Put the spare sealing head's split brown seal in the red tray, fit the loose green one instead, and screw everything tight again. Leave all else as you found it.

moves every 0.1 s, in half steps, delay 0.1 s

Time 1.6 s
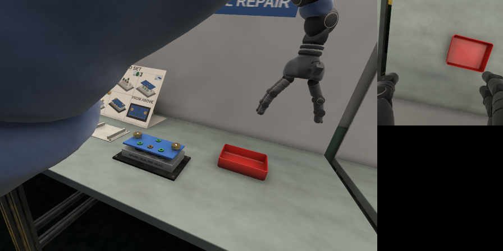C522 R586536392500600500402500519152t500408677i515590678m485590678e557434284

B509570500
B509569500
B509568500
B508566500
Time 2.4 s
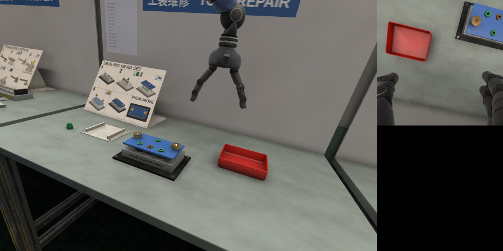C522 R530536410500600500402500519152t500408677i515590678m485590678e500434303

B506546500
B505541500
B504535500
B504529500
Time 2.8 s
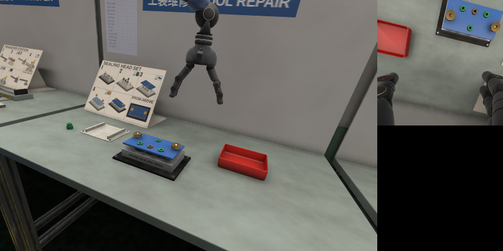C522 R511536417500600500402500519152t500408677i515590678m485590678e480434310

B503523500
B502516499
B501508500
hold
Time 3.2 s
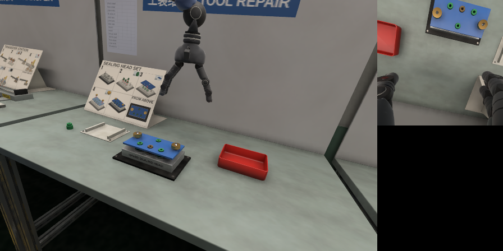C522 R503536420500600500402500519152t500408677i515590678m485590678e470434313

hold
hold
hold
R488498493501506498500t500503500i500497500m500497500e501502498
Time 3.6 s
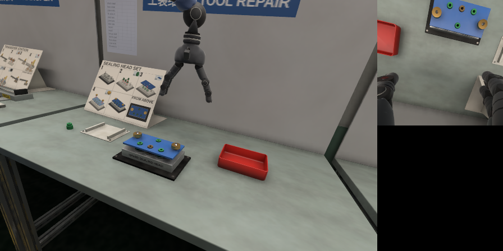C522 R503537420500600500402500519152t500408677i515590678m485590678e470434314

R480502486501514498500t500512500i500489500m500489500e500498488
R471504478500520500500i500488500m500488500e500496481
R465508472500528500500t500510499i500489499m500489499e508504475
R459512468500534500500t500508499i500490499m500490499e511508467
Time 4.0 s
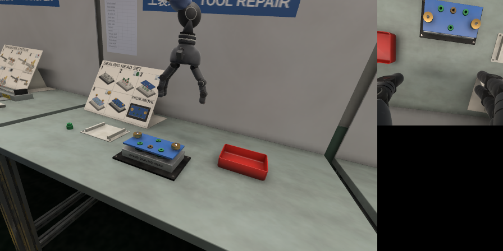C522 R498538416501600500405501531137t500419677i515579679m485579679e469433310

R452514464500538500500t500507500i500489500m500489500e502498466
R447514463500540500500t500506500i500488500m500488500e505502465
R447514463499540502500t500506500i500488500m500488500e513512463
R448514462501540503500t500507500i500488500m500488500e505502465
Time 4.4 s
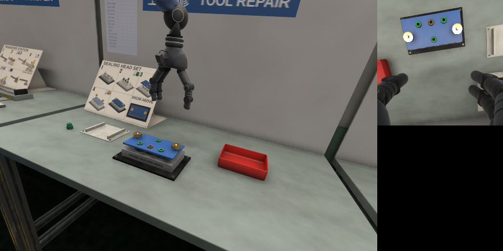C522 R488542409501600500418501558116t500427677i515566678m485566678e470433302

R451514461501540503500t500508500i500488500m500488500e499498467
R448512462500540500500t500508500i500488500m500488500
R448516462500542500500t500509500i500488500m500488500
R450516463499540502500t500509500i500488500m500488500
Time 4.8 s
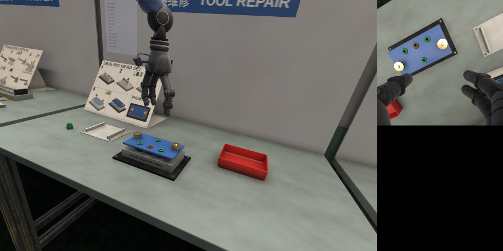C522 R477545401501600500440500580093t500436677i515552678m485552678e471433293

R450516463499540502500t500510500i500488500m500488500e507510474
R454512468499536502500t500510500i500488500m500488500e490490478
R458506472499530502500t500510500i500488500m500488500e494494480
R471504478500522500500t500512500i500495500m500495500e505508484
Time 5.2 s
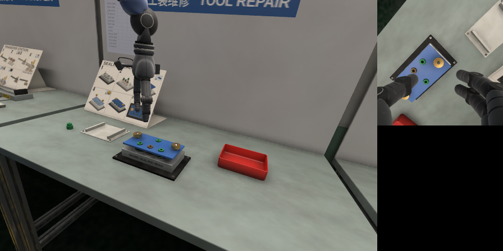C522 R467549393500600500466500594068t500448677i515538678m485538678e471434286

R482506484500516500500t500512500i500495500m500495500e512514488
R489502491t500512500i500497500m500497500e508510495
R495498497i500499500m500499500e505506499
Rt500507499i500493499m500493499e504504500
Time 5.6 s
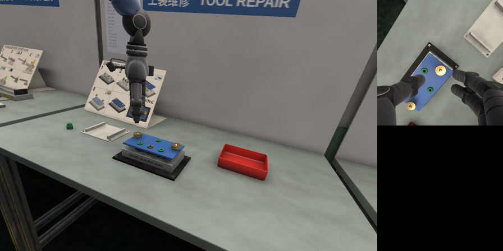C522 R464551390501600500475500597048t500462677i515532678m485532678e472435284

Rt500503500i500499500m500499500
Rt500507498i500495499m500495499
Rt500516496i500489497m500489497
R497496498t500501500i500502500m500502500
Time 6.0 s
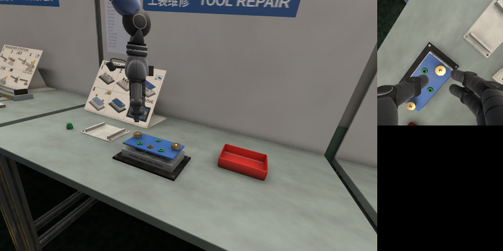C522 R464551390500600500475500597037t500468676i515528677m485528677e472435284

R494494499i500504501m500504501
hold
hold
hold
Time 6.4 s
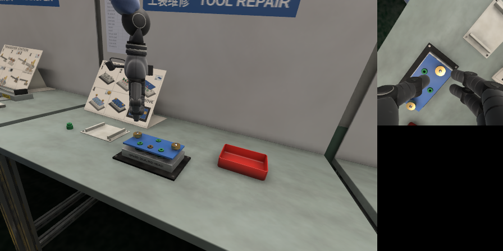C522 R463550390500600500475500597039t500468676i515530678m485530678e471435284

hold
R500512500
R503530499
R503552499
R500566500
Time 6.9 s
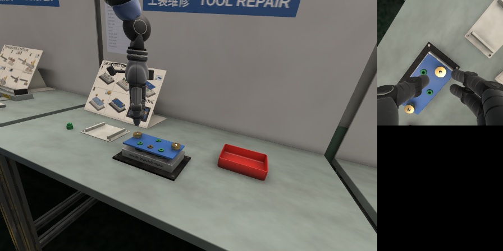C522 R464555391500600499475501597040t500468676i515530678m485530678e473437285

R498564499
R497550498
R495526497
hold
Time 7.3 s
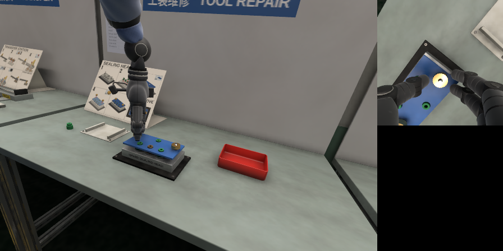C522 R464569390500600499475501597040t500468676i515530678m485530678e478443288

hold
hold
Rt500503500i500496500m500496500
Rt500511500i500488500m500488500
hold
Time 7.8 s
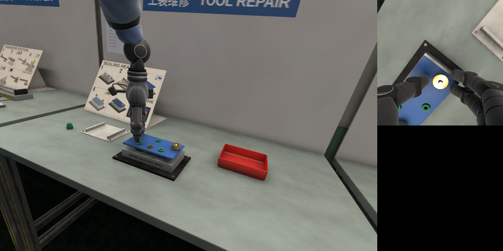C522 R464569390500600500475500597039t500468676i515530678m485530678e478444288

R498496499t500511500i500488500m500488500
Rt500501499i500499499m500499499
Rt500513494i500492496m500492496
R497498501t500524488i500483492m500484492
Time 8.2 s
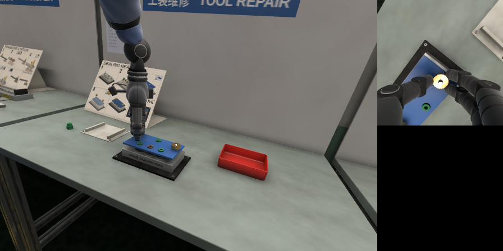C522 R464568390500600500475500597021t500476677i515520679m485519679e478444288

Rt500530485i500478490m500479491
R497494501502498501500i500479491
R497494501500482500500t500529486i500479491m500479492
R497494501500460500500
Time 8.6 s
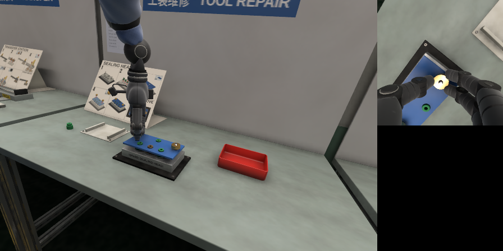C522 R464569390500600500475500597017t500478675i515518677m485518676e479444288

R497494501500436500500
R498494499500418500500e487482502
R498494499501410498500
R497494498501410498500
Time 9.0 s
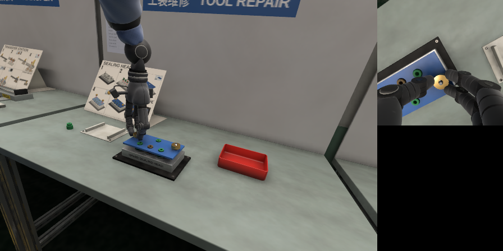C522 R464569390500600500435500576017t500478675i515518677m485518677e476441289

R497494498500428500500
R497494498500450500500
R497494498500474500500
hold
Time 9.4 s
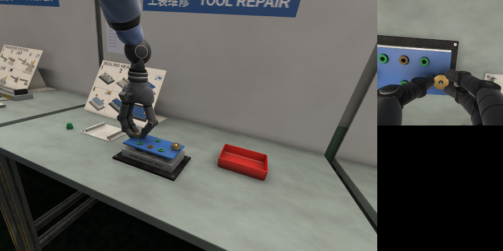C522 R464569390500600500405500531017t500478675i515518677m485518677e474438289

hold
Rt500522491i500484494m500484494
Rt500508497i500494498m500494498
Rt500499500i500501500m500501500
R497496498t500498500i500502500m500502500
Rt500497500i500503500m500503500
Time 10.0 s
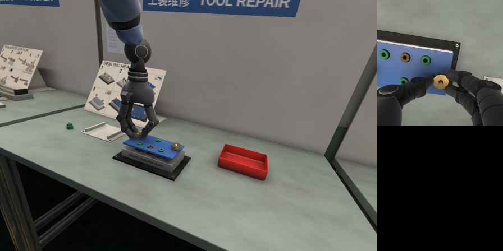C522 R464569390500600500404500527021t500476676i515520677m485519677e474438289

Rt500497500i500504500m500504500
Rt500490500i500511500m500512500
Rt500492501i500510501
Rt500495501m500508501
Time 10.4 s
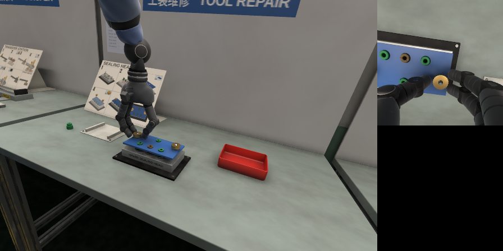C522 R464569390500600500404500528034t500470676i515526677m485526677e474438289

hold
R494496499
R479496496i500501500
R466496498t500499500
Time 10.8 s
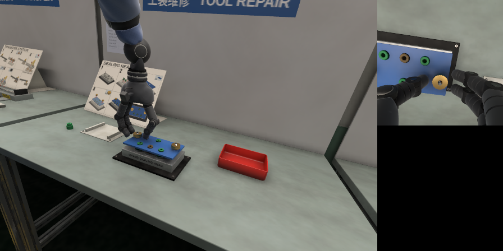C522 R463569390500600500404500528042t500467677i515531678m485532678e474438289

R471496520
R482496541t500503499
R477498549t500508499
R467498539t500513498
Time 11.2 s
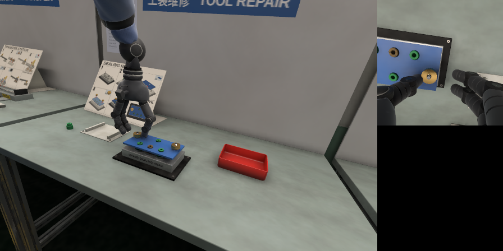C522 R459568396500600500404500528053t500456678i515532678m485532678e473436294

R461496514t500515498
R463494487t500512498
R476494467t500503500
R490498454t500497500
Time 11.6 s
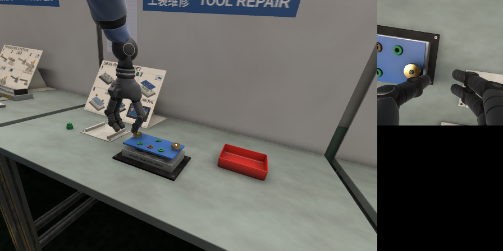C522 R452568397500600500404500527038t500471676i515532678m485532678e472435299

R505500449t500495501
R519500453t500491502e509512454
R532500470t500488503
R537500492t500487503
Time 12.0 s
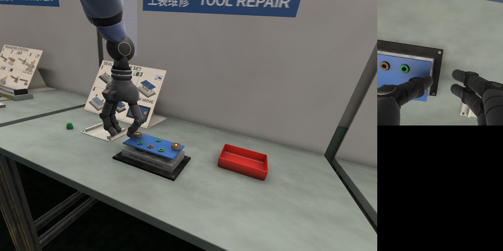C522 R454568388500600501404500527035t500474675i515532678m485532678e473437289

R530500520t500488502
R517498541t500491501
R501496552t500497500
R485496552t500503500
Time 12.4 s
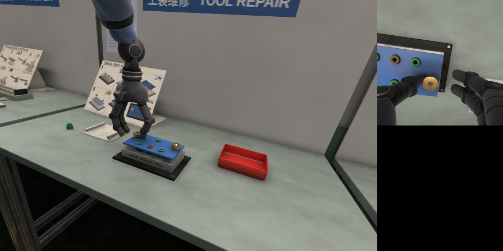C522 R460569392500600500404500528053t500456678i515532678m485532678e474437291

R470496538t500508499
R463494519t500511499
R465496493t500513499
R471496471t500512498
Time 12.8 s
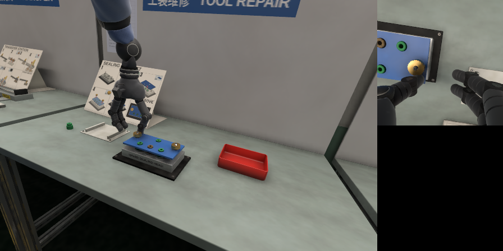C522 R454569399500600500404500527048t500461677i515532678m485532678e472435300

R485496451t500506499
R501498444
R517500452t500495501
R531500465t500492502
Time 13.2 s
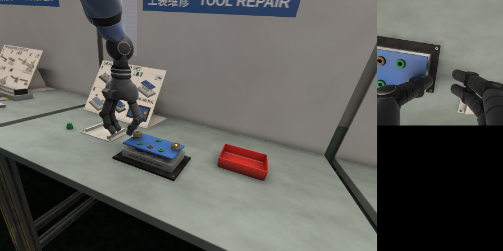C522 R452568390500600501404500527035t500475675i515532678m485532678e473437292

R534500490t500490503
R533498515498500499500t500489503
R519498537t500491502
R506496552t500496500
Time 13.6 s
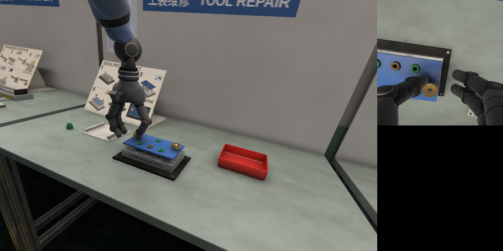C522 R459568388500600500404500528047t500463678i515532678m485532678e474438288

R488496554t500503499
R472496546t500508499
R463496522t500512499
R463494499t500512498
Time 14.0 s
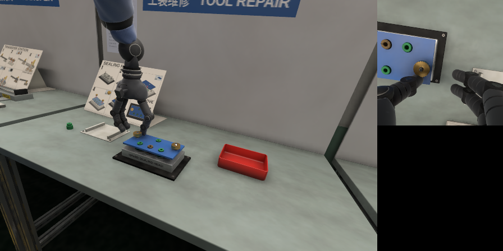C522 R456568399500600499404501527051t500458678i515532678m485532678e473436299

R471494475t500510498
R482498456t500507498
R499498448t500502500
R515500448t500497501
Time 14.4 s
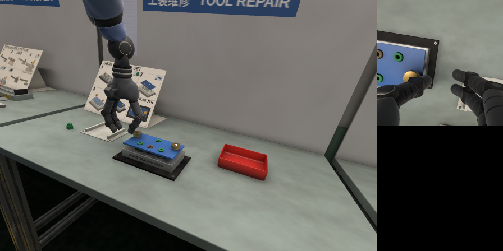C522 R451568393501600500404500527036t500474675i515532678m485532678e473436296

R527500463t500493502e508514460
R534500483t500490503
R532498510t500488503
R524498533t500489503
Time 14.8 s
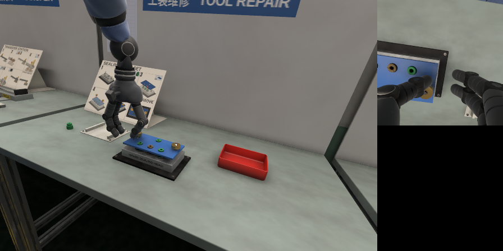C522 R457568387500600500404500527037t500472675i515532678m485532678e474438287

R510496553t500493501
R491496558t500501500
R474496547t500507499
R465494528t500511499
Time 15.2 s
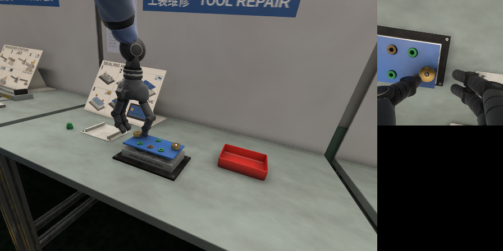C522 R458568397500600499404501528054t500455678i515532678m485532678e473437296

R464494502t500512498
R469496479t500511498
R480498460t500507498
R496498449
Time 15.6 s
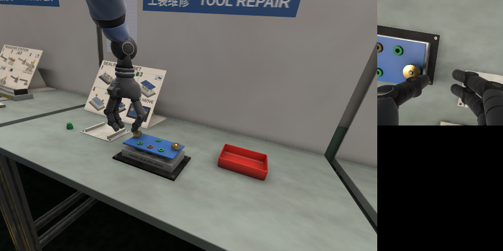C522 R452568397501600500404501527039t500470676i515532678m485532678e472435299

R512498449
R526500457t500494502
R531500479t500490503
R533500504t500488503
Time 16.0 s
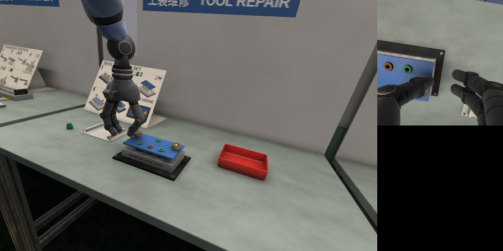C522 R454568387500600501404500527034t500476674i515532678m485532678e474438288

R526498527t500488503
R514496550t500491502
R495496558
R478496552t500505499
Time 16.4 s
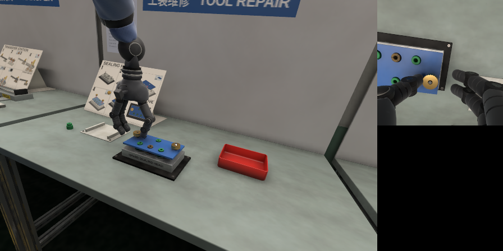C522 R460568393500600500404500528053t500456678i515532678m485532678e474438291

R465496530t500510499
R463496508t500511498
R468496483t500508499
R480496464t500505499
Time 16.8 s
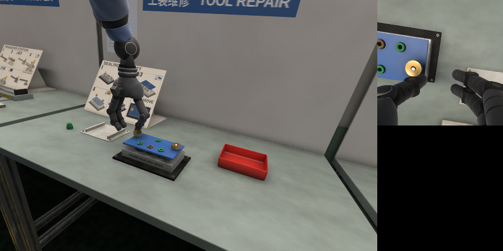C522 R453568399501600500404501527044t500466677i515532678m485532678e472436300

R495498450
R509500447
R523500458t500493502e511514455
R532500475t500490502
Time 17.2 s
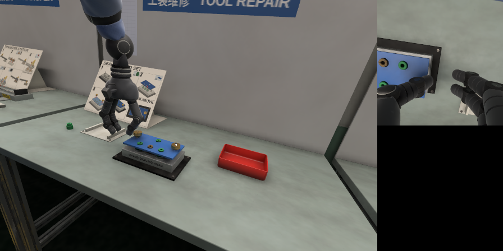C522 R452567389500600500404500527035t500475675i515532678m485532678e474438290

R534500502t500489502
R533498520t500492502
R532494524t500496501
R533494515
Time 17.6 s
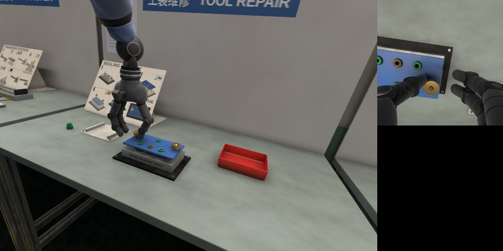C522 R460568389500600500404500528047t500462677i515532678m485532678e475439288

R522494506t500502500
Rt500503499
Rt500504499
hold
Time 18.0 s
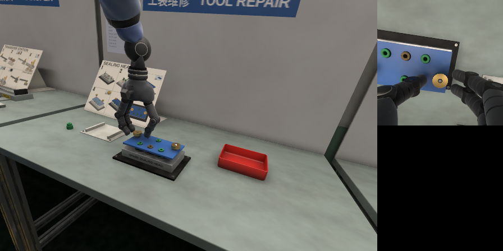C522 R464567391500600500404500527045t500464677i515532678m485532678e475439289

R498498499t500504500i500496500m500495500
Rt500512500i500488500m500488500
R499496497t500512500i500488500m500487500
Rt500512500i500488500m500487500
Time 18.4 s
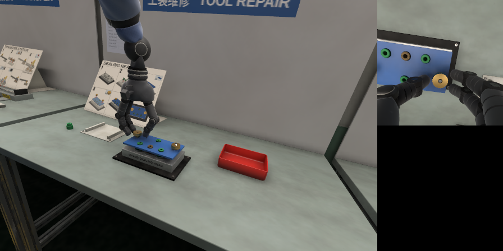C522 R464567391500600500404500527031t500472677i515526678m485525678e475439289

Rt500502500i500500499m500499500
R497498498t500503498i500499498m500499498
Rt500508496i500495497m500496497
Rt500513494i500490497m500491496
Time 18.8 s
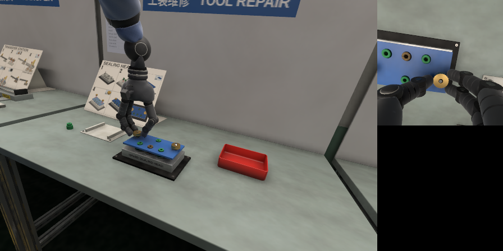C522 R464567391500600500404500527022t500476677i515522677m485520678e475439289

R497496498500496500500t500508497i500494499m500496499
R497494498500476500500i500495499m500496499
R496494500500454500500
R497494501500444500500t500509497i500493498m500494498
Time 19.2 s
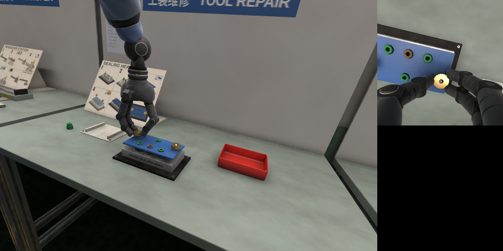C522 R464567391500600500401500515020t500478676i515521678m485519677e474438289

R498492499500448500500t500510496i500492497m500493497
R497494498500468500500t500511496i500491497m500492497
Rt500512496i500489497m500491497
R498496499500498500500t500510497i500492498m500493498
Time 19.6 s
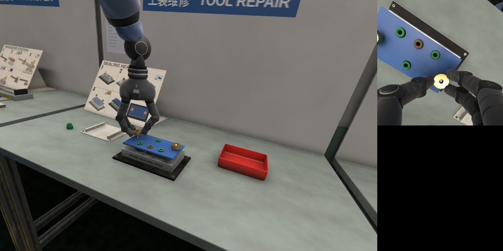C522 R464567391500600500401500484019t500478675i515521677m485518677e473436289

Rt500509497i500493498m500494498
Rt500508498
R497494498
R497476498
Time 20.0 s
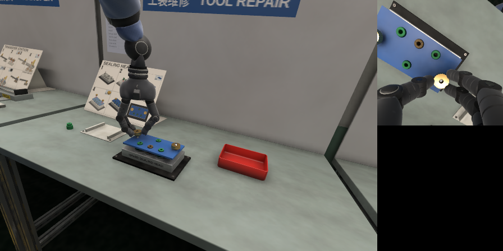C522 R464566391500600500401500484020t500478676i515521678m485519677e473436289

R498460503500502500500
R500464531500510500500
R502480562500518500500
R507500586500524500500
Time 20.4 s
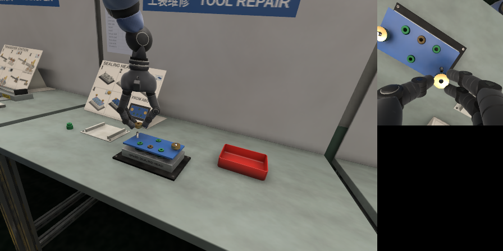C522 R465560396500600500401500489020t500478676i515521678m485519677e471433291

R509518594500528500500t500509497
R507550577503524499500t500511496i500492497m500493498
R503576553503516499500t500512496i500490497m500492498
R501582526503510499500t500513495m500491497
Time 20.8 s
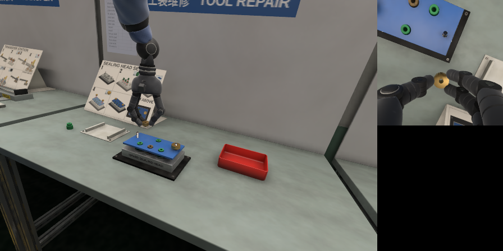C522 R467569414500600499400500507019t500478676i515521678m485519677e471435311

R499574509t500513495i500489496m500490497
R497548501
R497524498
hold
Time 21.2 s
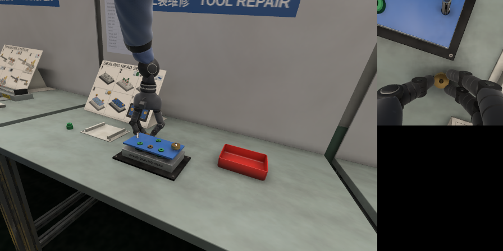C522 R467583417500600499401500510019t500478676i515520678m485518677e474442320

Rt500509497i500492498m500494498
Ri500493498
R499498497
Rt500507498i500494499m500495499
